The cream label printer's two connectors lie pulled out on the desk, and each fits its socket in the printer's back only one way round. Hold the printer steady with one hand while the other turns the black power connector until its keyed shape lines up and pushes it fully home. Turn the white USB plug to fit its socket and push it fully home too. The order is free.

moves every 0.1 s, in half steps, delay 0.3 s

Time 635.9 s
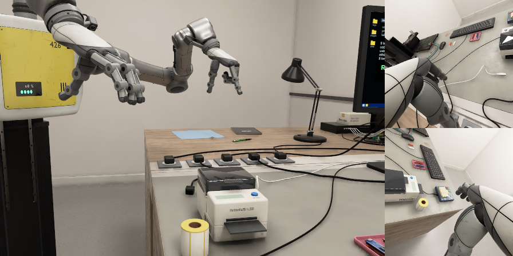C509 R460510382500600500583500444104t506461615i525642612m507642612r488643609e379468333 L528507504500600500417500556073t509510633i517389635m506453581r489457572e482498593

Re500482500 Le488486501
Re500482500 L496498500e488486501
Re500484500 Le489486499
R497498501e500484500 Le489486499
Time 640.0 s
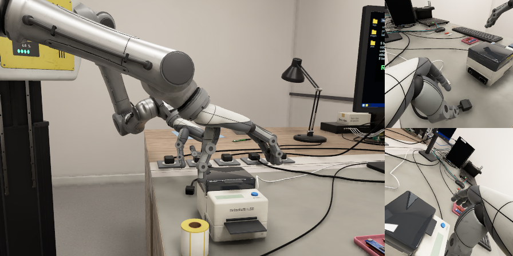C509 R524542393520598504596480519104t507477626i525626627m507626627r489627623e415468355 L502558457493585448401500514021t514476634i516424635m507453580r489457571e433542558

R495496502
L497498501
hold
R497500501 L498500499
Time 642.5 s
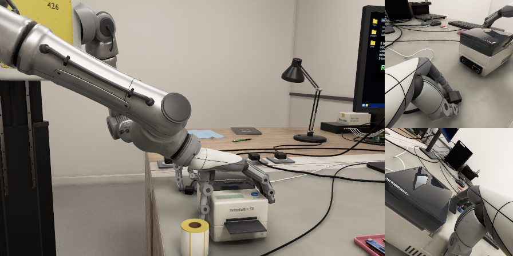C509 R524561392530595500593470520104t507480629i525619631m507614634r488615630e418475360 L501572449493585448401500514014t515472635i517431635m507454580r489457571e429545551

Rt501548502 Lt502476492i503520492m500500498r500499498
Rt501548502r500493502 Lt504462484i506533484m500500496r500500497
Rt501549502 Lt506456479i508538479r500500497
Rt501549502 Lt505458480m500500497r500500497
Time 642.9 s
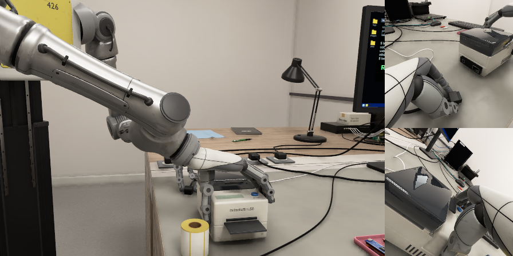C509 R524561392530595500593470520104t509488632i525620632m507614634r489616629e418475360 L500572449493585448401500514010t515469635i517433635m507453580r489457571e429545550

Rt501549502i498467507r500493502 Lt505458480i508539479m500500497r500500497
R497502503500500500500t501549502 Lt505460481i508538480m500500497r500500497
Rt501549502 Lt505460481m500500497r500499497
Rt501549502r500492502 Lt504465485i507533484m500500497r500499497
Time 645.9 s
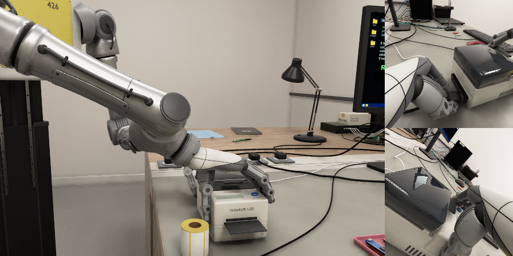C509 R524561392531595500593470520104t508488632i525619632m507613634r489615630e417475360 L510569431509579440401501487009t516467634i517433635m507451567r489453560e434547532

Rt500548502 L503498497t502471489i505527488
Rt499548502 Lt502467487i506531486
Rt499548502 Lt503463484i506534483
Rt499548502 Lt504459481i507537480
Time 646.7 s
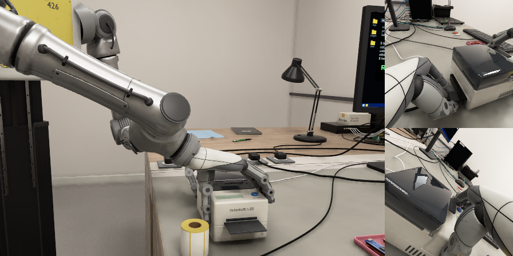C509 R524561392531595500593470520104t508488632i525619632m507613634r489615630e417475360 L511569430508580440401501487009t516468634i517435635m507451568r489454560e437546532

R496502505t499548502i498470507 L497498492498488499500t504458480e501500483
Rt499548502 L496498489500486500500t504458480e503500479
R495502506t499548502r501491502 L496498485500490500500t504458480e509500480
R496502509t499547502 L498498481498494499500t504458480e511498481
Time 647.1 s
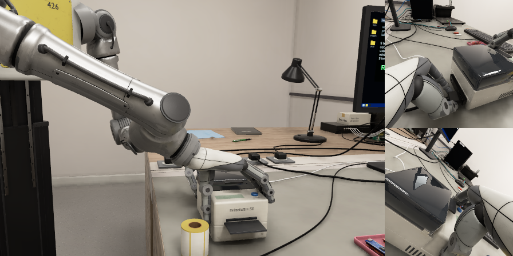C509 R524561392531595500593470520104t508488632i525619632m507613634r489615630e417475360 L510569430510580440401501485009t516467634i517434635m507451568r489454560e437546532

R494502513t499547502 L499498478t504458480
R495502515t499547502r501490503 L501498474t506457479e515496481
R495502515t498547502 L501500474t506457479e523496484
Rt502550502i500468507r501494502 L503498475t506458479
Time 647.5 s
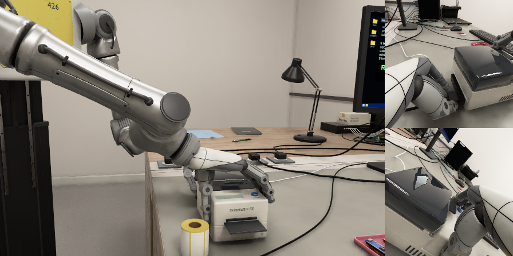C509 R524561392531595500593470520104t508488632i525620632m506613634r489615630e417475360 L510569429514580441402501478008t516467634i517434635m507451568r489454560e438546530

Rt502550502r501493502 Lt506458479
Rt502550502 Lt506458479
Rt502550502r501492502 L500498480t506457479
R497504512t502550502e506502507 L500498487t506457479
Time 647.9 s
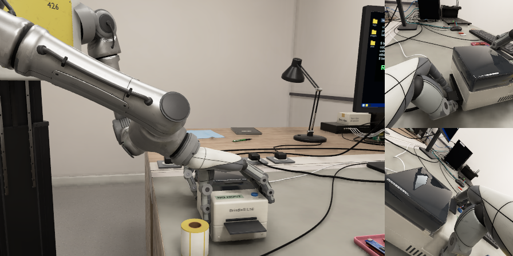C509 R524561392530595500593470520104t509488632i524620632m506613634r488616630e417476359 L510569428514580441402501478008t516467634i517434635m507451568r489454560e440546530

R497502507t502550502e510494507 L499496493t506457479
R498502504t502550502e512490508 L498496499t506458479
R497504501t502550502e512492508 L497496503t506458479
Rt502551502e510494507 L496496505t506458479
Rt502551502 Lt506458480
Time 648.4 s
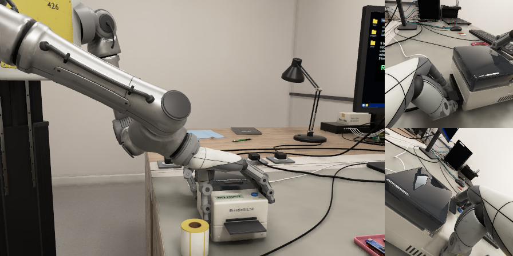C509 R524561392530595500593470520104t509488632i524619632m506613634r488616630e418474360 L510569428514580441402500478008t516467634i517434635m507451568r489454560e440546530

Rt502551502 Lt506459480
R496504500t502551502 Lt506459480
Rt503551502 Lt504466486i506533485
Rt503551502m499488501 Lt501486496i502513496
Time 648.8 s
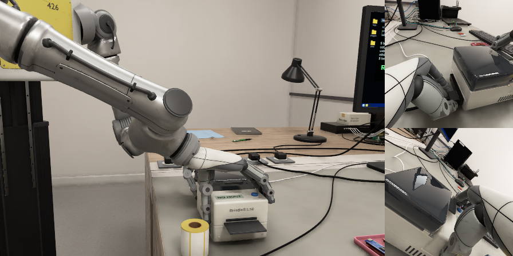C509 R524561392530595500593470519104t508488632i525619632m507613634r488615630e418474360 L510569428514579441402501478008t516466634i517433635m507451568r489454560e439546531

Rt503551502 Lt500501500i500499500
R497504501t503551502i498469507
Rt503551502
Rt503551502 Lt500500499i500500499
Rt504551502 Lt500502499i500499499
Rt504551502 Lt499507500i500494500m500500502r500501503
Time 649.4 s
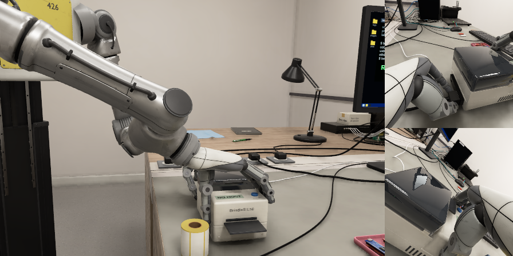C509 R524561392530595500593470519104t508488632i525619632m506613635r488615630e418474360 L510569429514579440402501478012t515469634i517431636m507451568r489454560e439546531

R497504503t504551502 Li500492500m500502507r500502506
Rt504551502 Lt499504500i499495500m500502508r501503507
Rt504551502 L499498502i499500500m500501508r500502507
Rt504551502 L504484511t500499500m500500505
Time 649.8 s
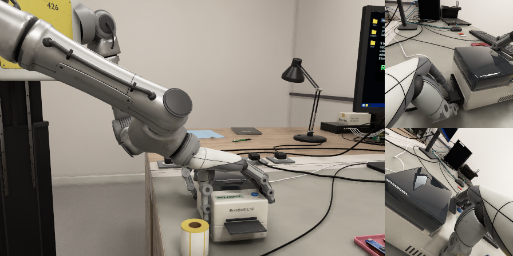C509 R524561392530595500593470519104t508488632i525619632m506613635r488615630e418473360 L510569429514579440402501478018t515473634i517427635m507451569r489455562e439546531

Rt504551502 L508470521500502500500r500500503
Rt505551502 L514466526503514499500m500500502
Rt505551502 L518472524503526499500e553474553
Rt505551502 L522478523503536499500t500497500i500504500r500500501
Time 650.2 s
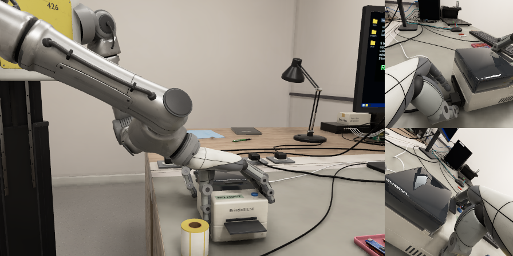C509 R524561392530595500593470519104t509488632i525620632m506613635r488616630e418474360 L510568429514579440402501478020t514475634i516424635m507453578r489457569e439546531

Rt505551502 L524480524503540499500t500496500
Rt505551502i498468506 L526482525503540499500i500504500
R497504501t505551502 L529482524503540499500i501503500
Rt505551502 L531484523503542499500t501488497i502513497m500500498r500499498
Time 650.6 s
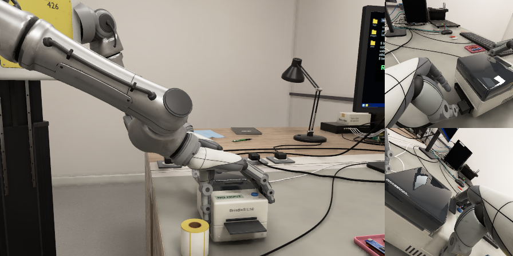C509 R524561392530595500593470519104t508488632i525620632m506613635r488616630e418473360 L514562435503580440400502497017t515473634i516426635m507453580r489457571e448542541

Rt505551502i498470506 L531486523503542499500t500499500i500501500m500500501r500499500
Rt505551502 L531488523503540499500t500495499i500505499m499500500r500500499e588414554
Rt506551502 L530488525503540499500t499505502i499494502m499500501r500500501e587406546
Rt506551502 L533488524503540499500
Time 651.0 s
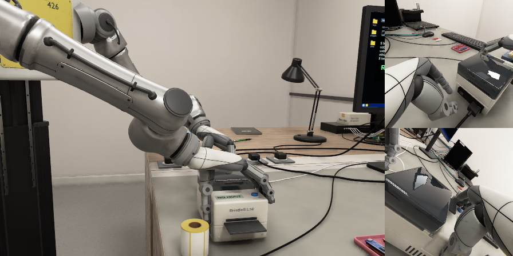C509 R524561392530595500593470519104t508488632i524618632m506613635r488615630e418473360 L519559439487582444403503526004t516465633i518436634m507453579r489456570e463531554

Rt506551502 L531490523502542501500i499495501m500500501r500500501
Rt506551502 L530492520502542501500
Rt506551502r500492502 L530492520503540499500
Rt506551502 L528494520503540499500
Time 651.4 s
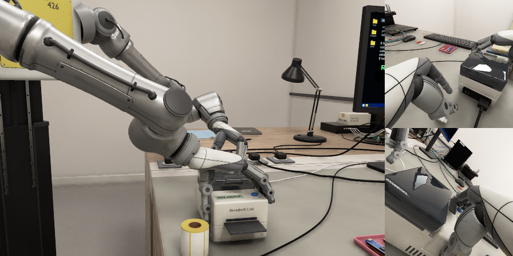C509 R524561392530595500593470519104t508488632i524618632m506613635r488615630e418473360 L524558444475583450413503548010t515468634i517431636m506453580r489456571e480514563

Rt506551502 L530496520504538500500
Rt506551502 L529496518505538498500e549430461
Rt506551502r500493502 L523496513503540497500e528476458
Rt506551502 L515496507503542499500
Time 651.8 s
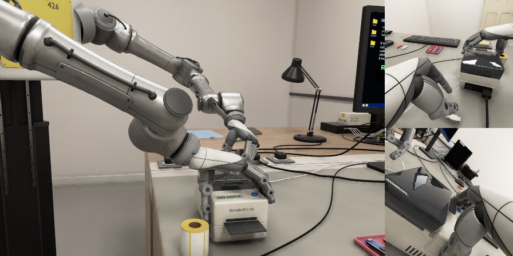C509 R524561392530595500593470519104t508488632i524618632m506613635r488615630e418473360 L530557449461584462433502574012t515469635i516430636m507453581r489456571e495491564

Rt506551502 L513498506504542500500
Rt507551502 L509502504504540500500
Rt507551502 L504506502503536499500
Rt507551502 L500504500503524499500
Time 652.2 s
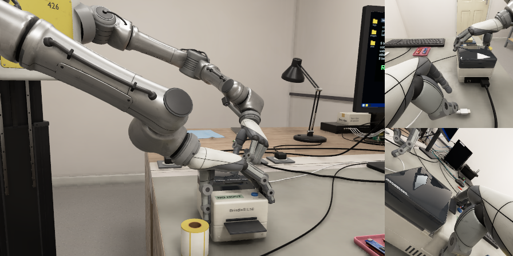C509 R524561392530595500593470520104t508488632i524618632m506613635r488615630e418473360 L534557452453585475455501589012t515469635i516430636m507453581r489456571e502483557

Rt507551502
Rt507551502 L498498499
hold
hold
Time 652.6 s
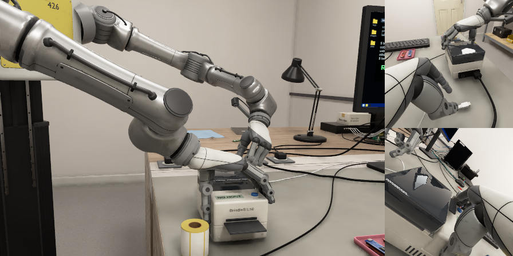C509 R524561392530595500593470520104t508488632i524618632m506613635r488615631e418473360 L535558453450585487475500597012t515469635i516430636m507453581r489456571e504486549

hold
L499500497
hold
L497498497
L496498498
hold
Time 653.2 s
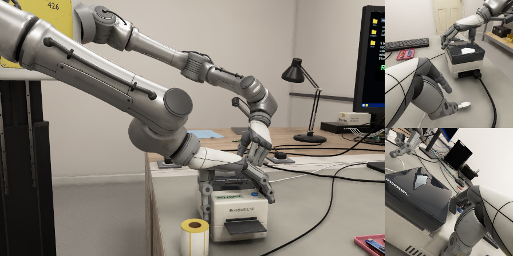C509 R524561392530595500593470520104t508488632i524618632m506613635r488615630e418473360 L535558453450585487475500597012t515469635i516430636m507453581r489456571e504486548

hold
L488520497
L477540494500498500500
L470550493
L475542493
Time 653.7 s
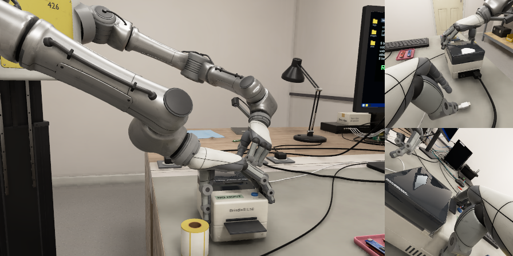C509 R524561392530595500593470520104t508488632i524618632m506613635r488615631e418473360 L535558453450585487475500597012t515469635i516430636m507453581r489456571e504486548

L477536494
L478530494e495514491
L484524497
L488516497
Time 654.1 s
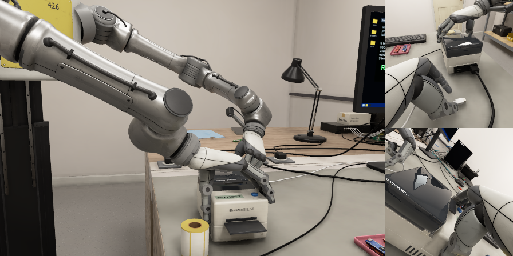C509 R524561392530595500593470520104t508488632i524618632m506613635r488615630e418473360 L530567451450585487474500597012t515469635i516430636m507453581r489456571e502491547

L492508498
hold
hold
Lt500497500i500502500
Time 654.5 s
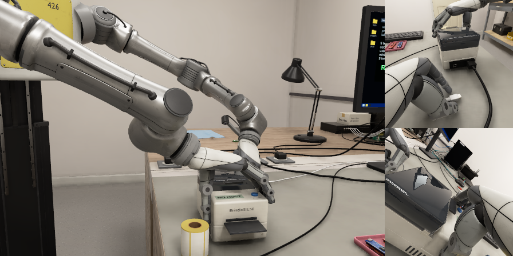C509 R524561392530595500593470520104t508488632i524618632m506613635r488615630e418473360 L527572451450585487474500597012t515469634i516430636m507453581r489456571e501494546

Lt501494500i500506500
hold
Lt501493500i501506500
Lt501493500i501506500
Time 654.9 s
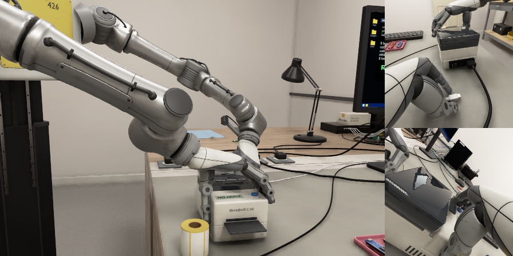C509 R524561392530595500593470520104t508488632i524618632m506613635r488615630e418473360 L527572451450586487474500597011t515469634i516430636m507453581r489456571e501494546

Lt502492499i501506500
Lt502490499i501506500
Lt501493498i500503499
Lt502480493i503518492m500500498r500500498
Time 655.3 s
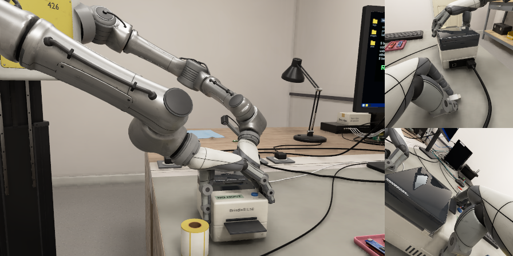C509 R524561392530595500593470520104t508488632i524618632m506613635r488615630e418473360 L527572451450586487474499597005t516467636i517437636m507453581r489456571e501493547

Lt504465485i506532483m500500496r500500497
Lt506454476i509541474r500500497
Rt509552502 Lt506455476m500500497r500500497
Lt506455476m500500497r500500497
